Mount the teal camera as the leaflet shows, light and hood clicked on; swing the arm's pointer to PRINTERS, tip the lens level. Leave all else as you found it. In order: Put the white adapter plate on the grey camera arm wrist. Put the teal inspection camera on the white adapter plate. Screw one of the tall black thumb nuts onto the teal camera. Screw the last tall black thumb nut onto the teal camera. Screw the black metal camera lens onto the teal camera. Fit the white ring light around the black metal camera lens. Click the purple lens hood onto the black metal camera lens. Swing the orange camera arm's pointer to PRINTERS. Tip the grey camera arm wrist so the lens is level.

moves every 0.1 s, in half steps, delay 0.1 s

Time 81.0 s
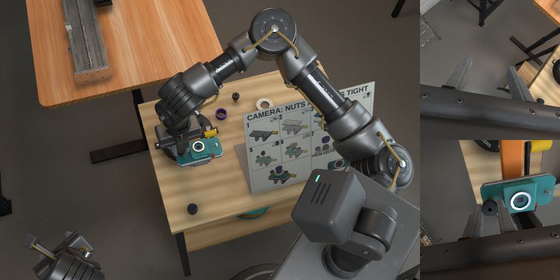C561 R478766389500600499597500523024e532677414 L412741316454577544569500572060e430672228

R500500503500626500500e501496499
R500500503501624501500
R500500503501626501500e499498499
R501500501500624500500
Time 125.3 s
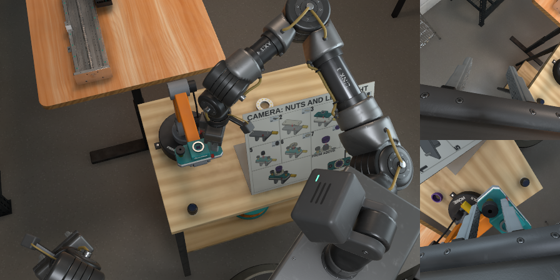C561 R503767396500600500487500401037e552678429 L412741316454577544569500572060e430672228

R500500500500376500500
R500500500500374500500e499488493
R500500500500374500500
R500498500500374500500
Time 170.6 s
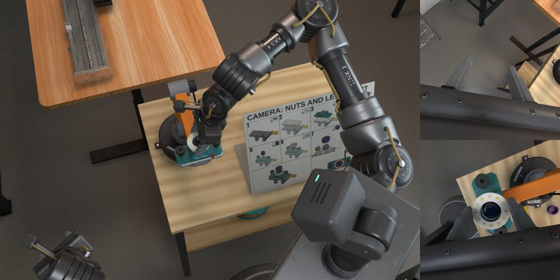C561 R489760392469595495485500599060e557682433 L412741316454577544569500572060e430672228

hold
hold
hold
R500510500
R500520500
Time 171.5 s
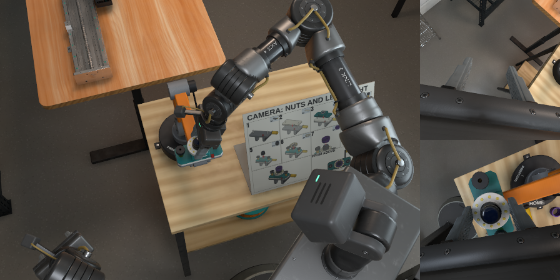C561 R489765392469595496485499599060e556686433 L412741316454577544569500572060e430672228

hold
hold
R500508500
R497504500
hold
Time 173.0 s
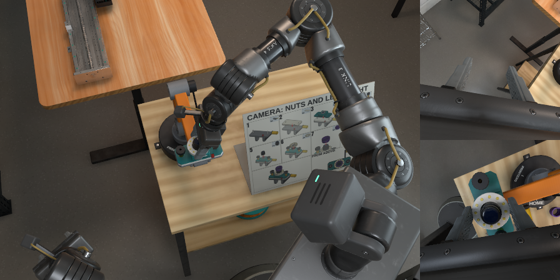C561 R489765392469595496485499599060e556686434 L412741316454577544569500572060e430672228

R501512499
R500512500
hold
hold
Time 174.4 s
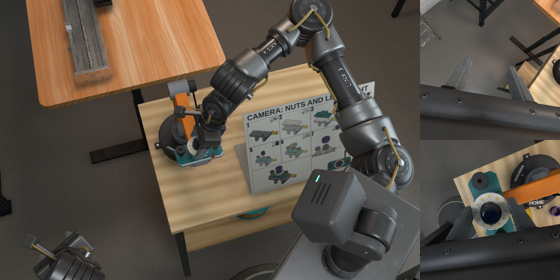C561 R489765392469595496485499599060e555686433 L412741316454577544569500572060e430672228

hold
R500506506
R500508503
R500510500e499496499
R501512499e496500499
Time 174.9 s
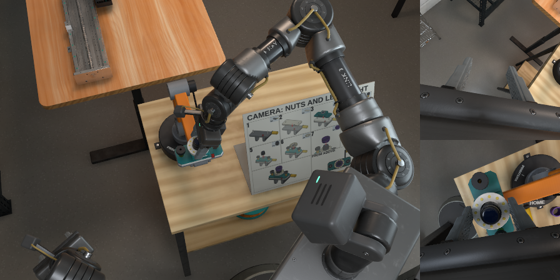C561 R489765392469595495485500599060e556686434 L412741315454577545569500572060e430672228

Re497504500
hold
hold
hold
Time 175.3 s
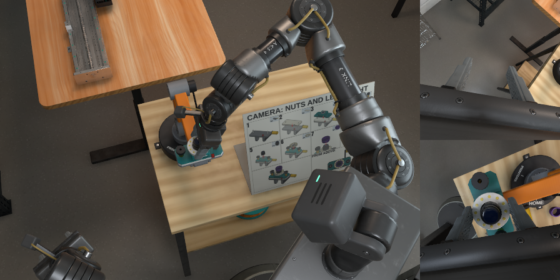C561 R489765392469595496485499599060e555685433 L412741316454577544569500572060e430672228

R499506501
R497504503
hold
R497506503
R499506501
R500506500
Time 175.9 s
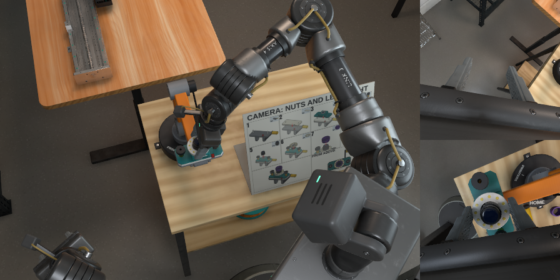C561 R489765392470595495485500599060e555685433 L412740316454577545569500572060e430672228

hold
R501506499
R503506497
hold
R504506496
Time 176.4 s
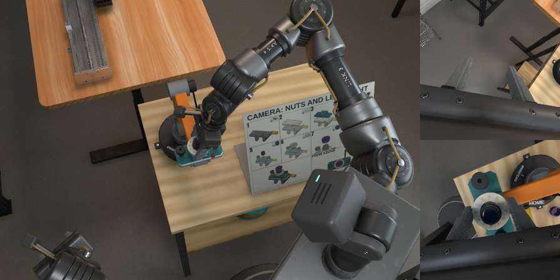C561 R489765392469595496485499599060e555685433 L412741316454577544569500572060e430672228

hold
R503508497
R501510499
hold
hold
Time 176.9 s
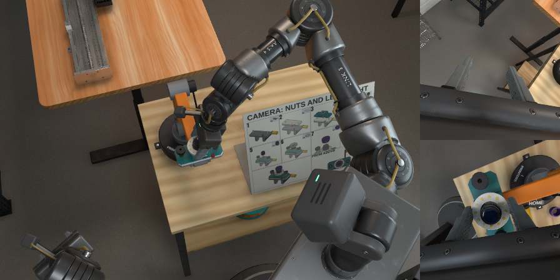C561 R489765392469595496485499599060e555685433 L412741316454577544569500572060e430672228

hold
R501498499
R500484500
R500466500
R501456499
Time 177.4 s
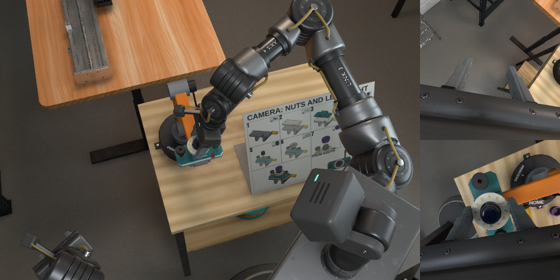C561 R489764392470595495485500599060e556685433 L412741316454577544569500572060e430672228

R501460499
R500468500
R499480501
hold
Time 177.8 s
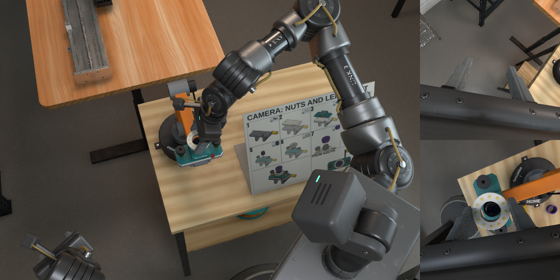C561 R489756392470595495485500599060e557680432 L412741316454577544569500572060e430672228

hold
R501500499
hold
R501506499
R501516501500500503500
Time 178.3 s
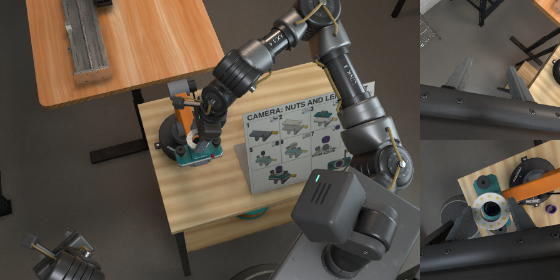C561 R489756392470595495485500599060e558680432 L412741316454577544569500572060e430672228

R501526501499500504500
R501530501
R501524499
R501512499
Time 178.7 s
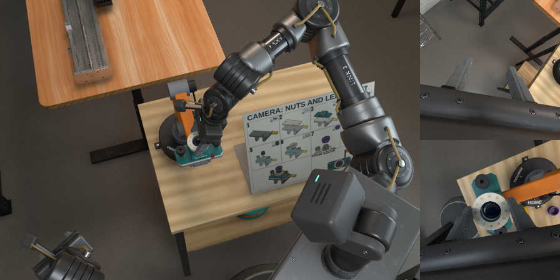C561 R489760392468595495485500599060e558683433 L412741316454577544569500572060e430672228

hold
R500500500
hold
R500502500
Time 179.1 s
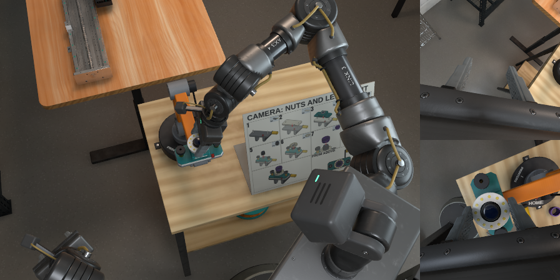C561 R489762392468595495485500599060e558684434 L412741316454577544569500572060e430672228

R500510500
R500520500
R500526500e496510501
R500524500
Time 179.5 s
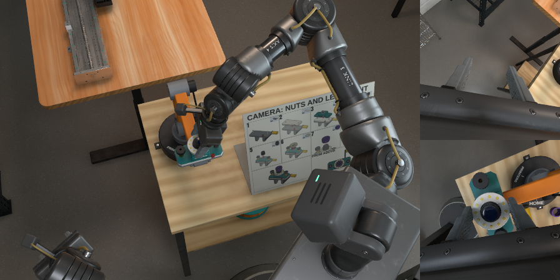C561 R489764392468595495485500599060e557685434 L412741316454577544569500572060e430672228

R500514500
R501510499
hold
hold
R501510499
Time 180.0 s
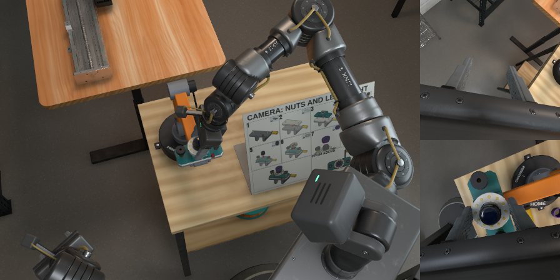C561 R489766392468594495485500599060e557686434 L412741316454577544569500572060e430672228

R501518499
R501522499
R501526499
R501524499
hold
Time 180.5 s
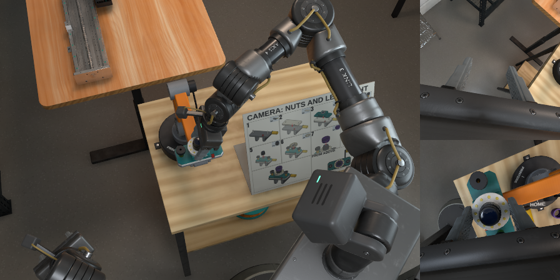C561 R489767392467594496486499599061e556687434 L412741316454577545569500572060e430672228

R503512500
R503504500
R503496500
R501490499
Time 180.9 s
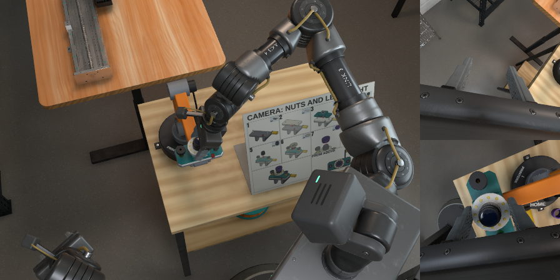C561 R489768392467594496485499599060e556687434 L412741316454577544569500572060e430672228

hold
hold
hold
hold
R503490497499498501516
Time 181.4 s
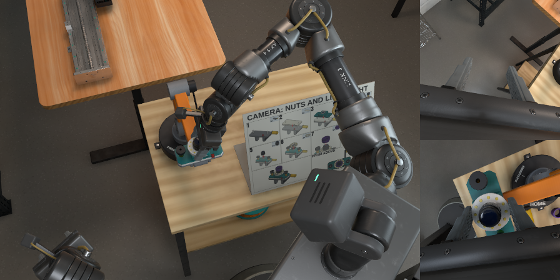C561 R489768393468595495485500599060e556687434 L412741316454577544569500572060e430672228

hold
hold
hold
R503498500
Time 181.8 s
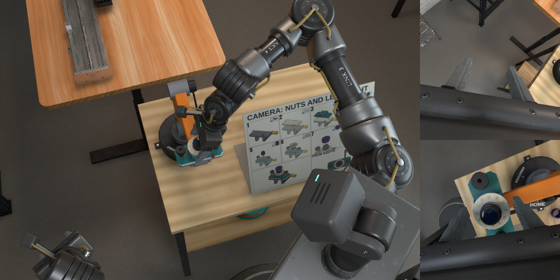C561 R489766392467594495484500599076e557686434 L412741316454577544569500572060e430672228

R503482503
R506460506500500500488
R514444523
R524440547
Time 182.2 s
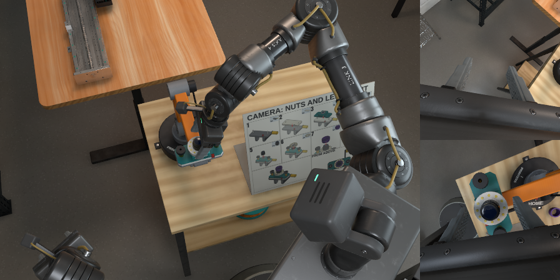C561 R490761393467594495484500599076e558684434 L412741316454577544569500572060e430672228

R531460582499500504500
R534488607499500507500e598516532
R537514622499502507500
R535524620499500507500
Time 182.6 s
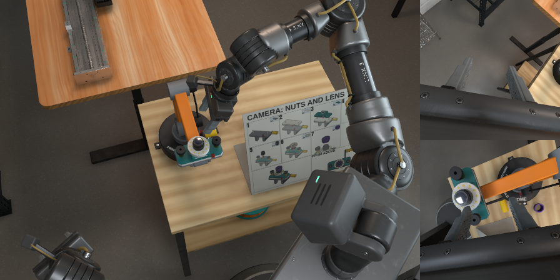C561 R496755410464593494484500599064e573683438 L412741316454577545569500572060e430672228

R535544609499500507500
R534562599499500507500
R533582589501502507500
R530592581500502508500
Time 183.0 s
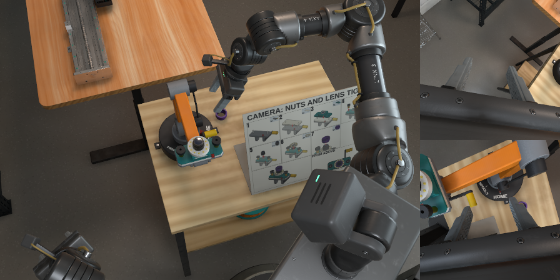C561 R503764431460591493484501599064e590693443 L412741316454577545569500572060e430672228

R528602571499500507500e541554507
R527606564499500507500
R524608555500500508500
R523610551500500508500
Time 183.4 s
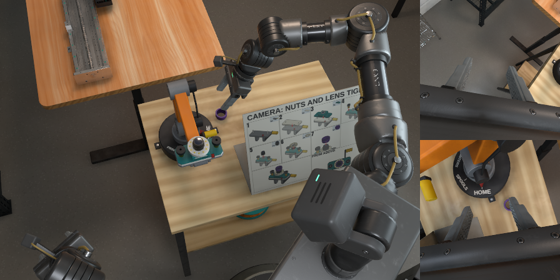C561 R509785445456589492484501599064e598705445 L412741316454577544569500572060e430672228

R524610549499502507500
R521602547500502506500
R516580535500500506500
R508554523
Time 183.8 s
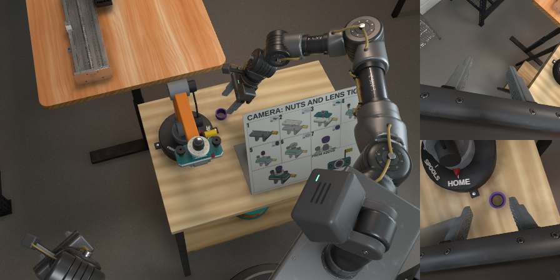C561 R514806455452587492485500599064e601716445 L412741316454577544569500572060e430672228

R504528510500500503500
hold
hold
hold
